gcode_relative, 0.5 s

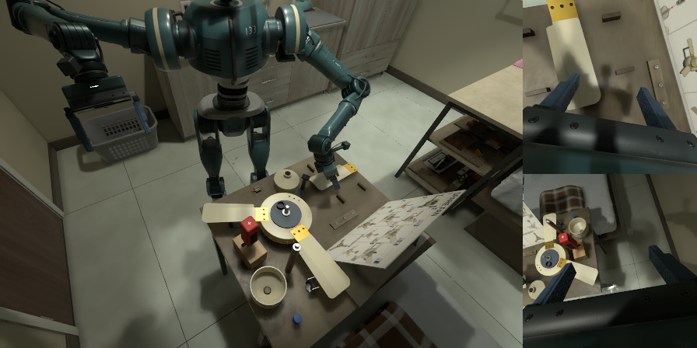R 474 -301 1238, 64 22 -74, 33 -94 1, 110. L 407 347 874, 5 48 -88, 99 -10 0, 87. Base. Camera 932 -88 1607, -62 16 -77, 21 98 4

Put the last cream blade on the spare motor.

T2 G91 G1 X-67.3 Y57.9 Z-23.1 A-0.2 B-0.4 C19.3 S87.1
